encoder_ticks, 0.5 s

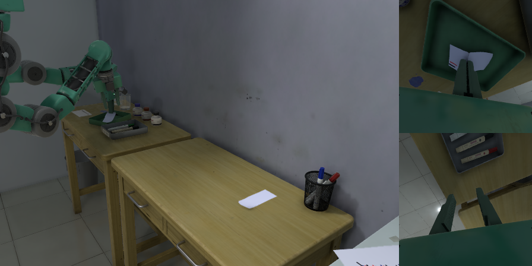R joints -19 -13 66 72 124 146 69, 471 -64 897, 21 11 -97, 94 -30 16, 45. L joints -1 38 34 20 144 112 81, 641 228 758, 0 0 -100, -89 -46 0, 1. Torso joints 189. Base. Camera -259 -1263 1287, 69 64 -35, 69 -73 2
1833,1900,2796,2872,3460,3707,2829,45,2040,2477,2430,2279,3681,3323,2972,1,189,0,0,2048

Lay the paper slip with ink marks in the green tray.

1833,1900,2796,2871,3460,3708,2829,45,2041,2496,2366,2282,3713,3255,3006,25,189,0,0,2048
